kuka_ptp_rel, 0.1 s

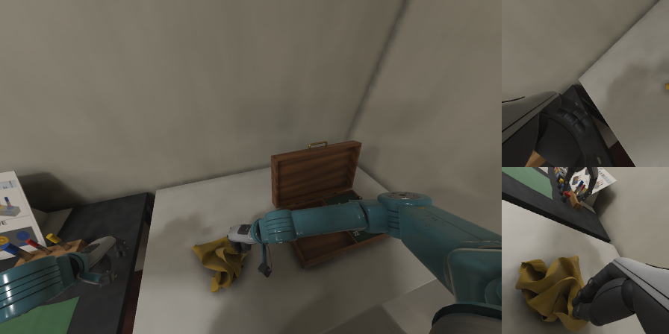R joints 53 42 -84 122 29 -57 42, 370 -70 889, 0 0 -100, 71 71 0, 0, tips 16 40 125, 23 48 125, 7 50 126. L joints 71 68 -97 128 27 -61 79, 417 271 929, 0 0 -100, -100 0 0, 43, tips 15 -18 124, 24 -76 125, 7 -76 125. Torso joints 374. Base. Camera 127 -26 1440, 73 -23 -64, -31 -95 0

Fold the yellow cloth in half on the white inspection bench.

R: PTP_REL {A1 0.21, A2 0.19, A3 0.61, A4 0.67, A5 -0.27, A6 -0.52, A7 0.50}
L: PTP_REL {A1 -0.06, A2 0.38, A3 0.27, A4 -0.33, A5 0.37, A6 1.44, A7 0.08}
